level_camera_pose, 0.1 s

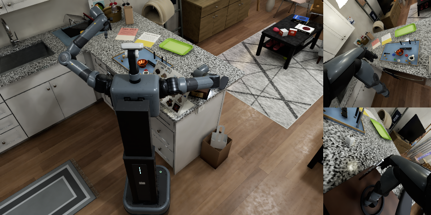R 281 1405 1707, 0 100 1, -4 -1 100, 96, tips 20 -17 121, 29 106 123, 6 107 124, -18 107 121. L -414 912 1666, 0 100 0, -4 0 -100, 96, tips 17 13 122, 29 -106 123, 6 -107 125, -18 -107 121. Base. Camera 1494, -2 71 70, 100 2 0
R570851677500600501496499600096t500500500i500500500m500500500r500500500 L397728667500600500496500400096t500500500i500500500m500500500r500500500 B500500500

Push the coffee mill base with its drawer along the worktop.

R569851675500600500498500600096t509483490i500501500 L396728666500600500496500400096
